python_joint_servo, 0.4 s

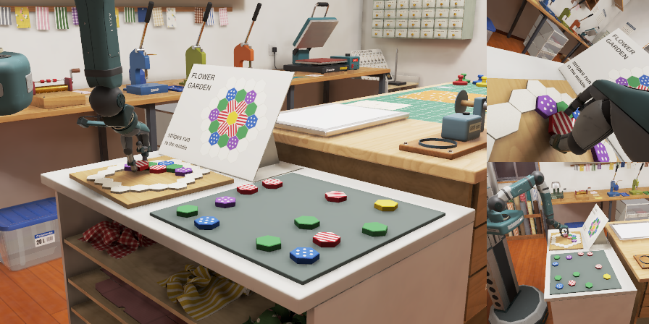R joints -48 62 114 -43 1, 403 404 43, 11 14 -98, 67 72 18, 25, tips 15 19 124, 15 72 126, 7 44 65. Torso joints 748. Base. Camera 137 -961 399, 36 90 -25, 92 -38 -1
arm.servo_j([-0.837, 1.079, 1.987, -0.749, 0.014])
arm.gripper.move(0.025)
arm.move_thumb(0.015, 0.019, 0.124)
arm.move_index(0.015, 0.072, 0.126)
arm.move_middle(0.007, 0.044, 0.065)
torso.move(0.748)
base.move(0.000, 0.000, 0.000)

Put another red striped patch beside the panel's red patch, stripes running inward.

arm.servo_j([-0.838, 1.103, 1.966, -0.752, 0.015])
arm.gripper.move(0.010)
arm.move_thumb(0.015, 0.020, 0.124)
arm.move_index(0.015, 0.070, 0.126)
